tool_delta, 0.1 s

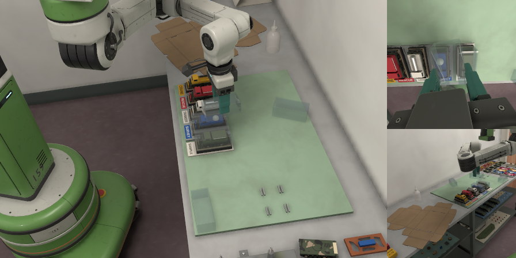R 19 791 881, 0 100 -1, 27 -1 -96, 47. Base. Camera 935, -6 71 70, 100 8 0

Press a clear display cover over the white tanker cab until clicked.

R489441500501499510489 B500500500
